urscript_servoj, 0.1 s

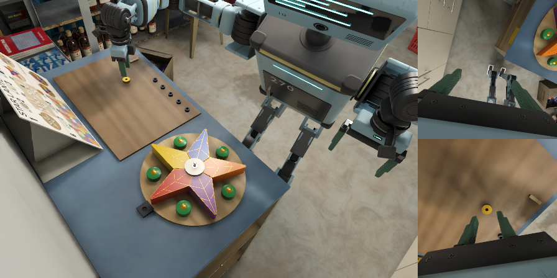R joints 130 93 -91 104 -89 97 -114, 392 -559 71, 0 0 -100, -82 -57 0, 42. L joints 157 57 -90 122 -58 104 -111, 377 251 238, 0 0 -100, 0 -100 0, 110. Torso joints 326. Base. Camera 934 151 784, -53 -30 -79, -59 80 9
servoj([2.2750, 1.6317, -1.5810, 1.8165, -1.5460, 1.6954, -1.9864]) # right
rq_move(157) # right
servoj([2.7436, 1.0008, -1.5711, 2.1278, -1.0114, 1.8174, -1.9430]) # left
rq_move(0) # left
set_torso([0.326])
set_base([0.000, 0.000, 0.0000])

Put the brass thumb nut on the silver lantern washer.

servoj([2.2694, 1.6309, -1.5849, 1.8162, -1.5479, 1.6864, -1.9863]) # right
set_base([0.000, 0.000, -0.0004])
